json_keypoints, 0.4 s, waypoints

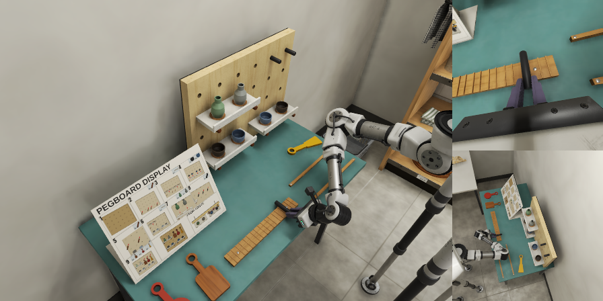R 598 137 767, 68 -20 -70, -29 -96 -1, 17. Base. Camera 481 894 1801, 34 -63 -70, -88 -48 1
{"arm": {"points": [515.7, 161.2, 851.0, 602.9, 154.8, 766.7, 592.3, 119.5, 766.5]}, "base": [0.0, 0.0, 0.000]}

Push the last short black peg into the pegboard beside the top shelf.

{"arm": {"points": [568.7, 88.4, 968.1, 653.4, 73.8, 883.7, 647.7, 54.7, 883.6]}, "base": [0.1, 0.0, 0.000]}
